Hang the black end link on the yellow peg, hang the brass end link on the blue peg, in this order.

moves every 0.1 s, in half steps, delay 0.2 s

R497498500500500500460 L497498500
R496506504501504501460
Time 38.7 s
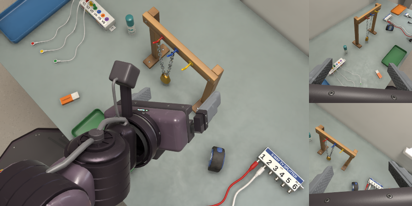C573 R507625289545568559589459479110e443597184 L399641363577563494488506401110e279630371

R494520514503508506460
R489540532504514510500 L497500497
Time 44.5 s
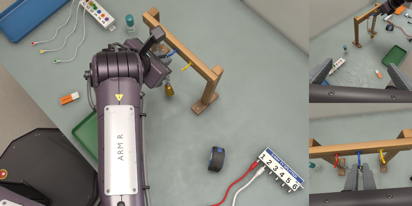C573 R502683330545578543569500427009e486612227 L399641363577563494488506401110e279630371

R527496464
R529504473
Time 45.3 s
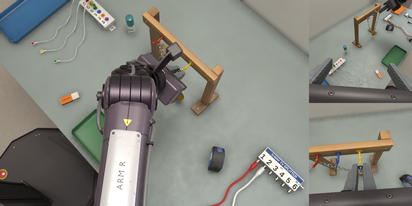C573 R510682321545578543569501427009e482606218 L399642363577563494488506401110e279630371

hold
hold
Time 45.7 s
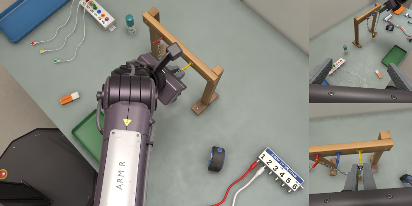C573 R509682321545578543569501427009e482606218 L399641363577563494488506401110e279630371

R504510504
R507510507
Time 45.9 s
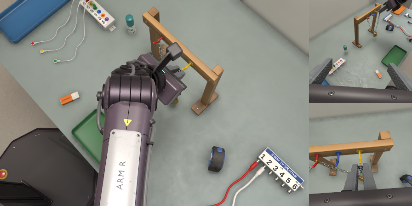C573 R510682322545578543569501427009e482606218 L399641363577563494488506401110e279630371

R507512507
R507512507
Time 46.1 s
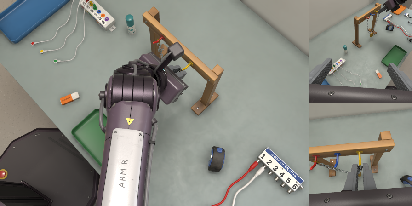C573 R511684322545578543568501427009e482607219 L399642363577563494488506401110e279630371

R510510507
R510510507
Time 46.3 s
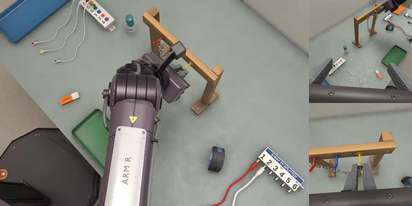C573 R512685323545578543569501427009e483608220 L399642363577563494488506401110e279630371

R508508506
R505504506501500499517
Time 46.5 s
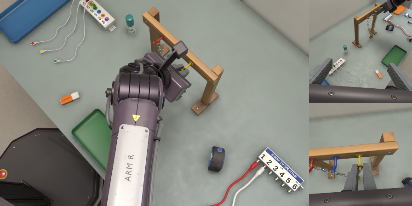C573 R513687324545578543569501427009e483609221 L399641363577563494488506401110e279630371

R504502504
hold
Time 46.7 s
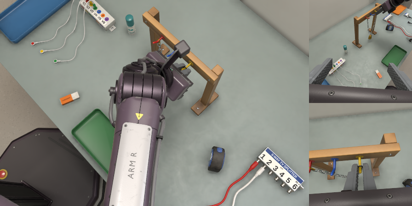C573 R514688325545578543569501427009e484610222 L399642363577563494488506401110e279630371

R500500500
hold
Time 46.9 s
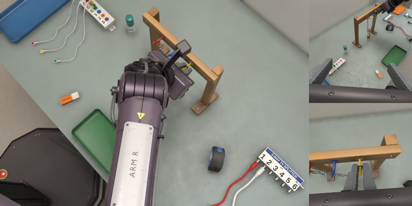C573 R514688326545578544569501427009e484610222 L399642363577563494488506401110e279630371

hold
hold
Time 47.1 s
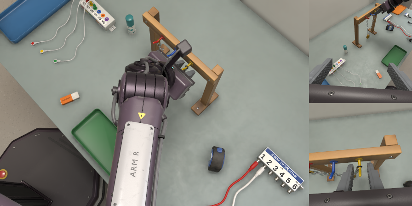C573 R515688326546578544569501427026e484610222 L399641363577563494488506401110e279630371

hold
hold
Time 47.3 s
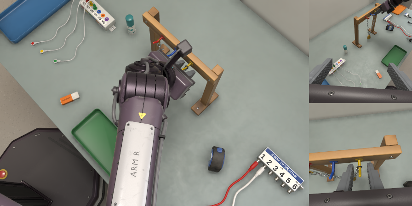C573 R515689326546578544569501427026e484610222 L399642363577563494488506401110e279630371

R493490493
R488480490
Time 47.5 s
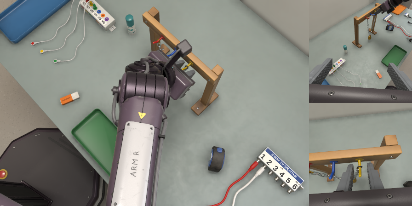C573 R515689326546578544569501427026e484610222 L399642363577563494488506401110e279630371

R479468484
R472462482
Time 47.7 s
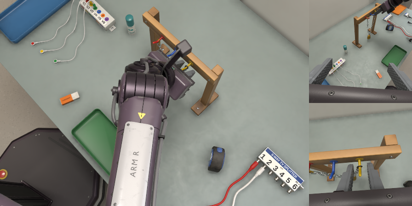C573 R514688326546578544569501427026e484610222 L399642363577563494488506401110e279630371

R455458495
R443460515
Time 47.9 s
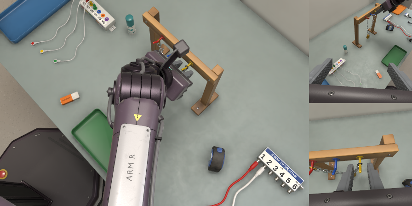C573 R513686325545578544569501427026e483608220 L399642363577563494488506401110e279630371

R436476537
R440492553e527536570
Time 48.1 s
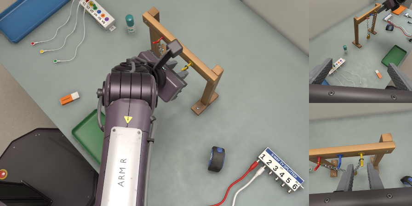C573 R508680323546577544569501427026e482607219 L399641363577563494488506401110e279630371

R448502556497500500500e529534582
R460506551
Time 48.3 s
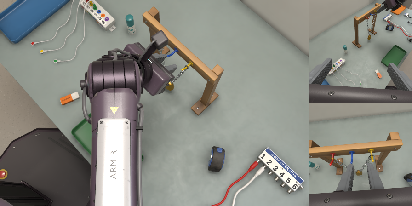C573 R501677327546577544569501427026e484609223 L399641363577563494488506401110e279630371

R473508536
R485508522
